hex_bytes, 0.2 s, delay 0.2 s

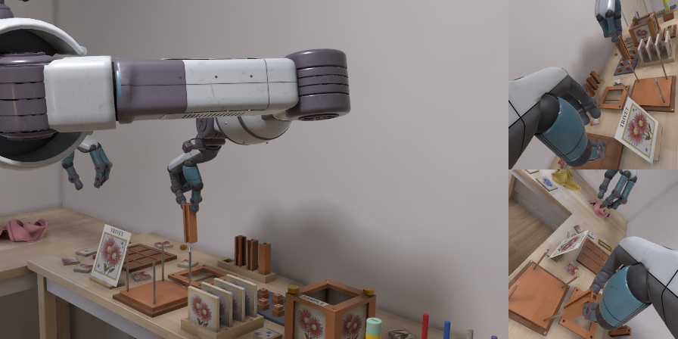R -158 394 1630, 10 99 11, -71 -1 70, 6, tips 21 40 153, 24 77 154, 9 56 78. L -462 381 1822, 17 98 -1, -98 17 7, 36, tips 22 -30 153, 34 -86 155, 9 -86 154. Base. Camera 652, 0 18 98, 100 -2 0

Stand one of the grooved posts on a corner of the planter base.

7F37F38557B481C8AAFFF800800800800800800800800800800800800800800800B1A800800800800800800800800800800800800
